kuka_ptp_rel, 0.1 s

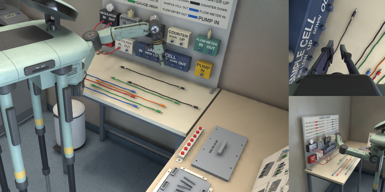R joints -43 102 77 83 -97 -87 7, 849 -39 131, 27 -15 -95, -75 -65 -11, 20. Torso joints 616. Base. Camera -470 -1130 984, 62 57 -54, 71 -70 8

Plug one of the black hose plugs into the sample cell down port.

PTP_REL {A1 2.32, A2 -0.59, A3 0.82, A4 -1.20, A5 0.06, A6 0.96, A7 2.92}
